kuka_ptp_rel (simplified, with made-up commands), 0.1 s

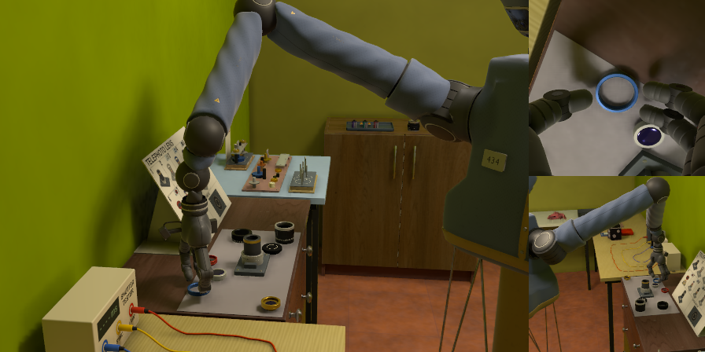R joints -50 138 26 106 -50 19 -109, 735 -425 22, -1 0 -100, -29 -96 0, 55, tips 0 -39 164, 15 38 165, -15 38 166. Torso joints 576. Base. Camera 1377 703 670, -57 -77 -29, -80 60 -1

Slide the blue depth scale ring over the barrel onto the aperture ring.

PTP_REL {A1 -0.30, A2 0.03, A3 -0.03, A4 -0.06, A5 0.21, A6 -0.20, A7 0.03}
GRIP(50.7)
SET_thumb({thumb_x 0.0, thumb_y 0.1, thumb_z -1.8})
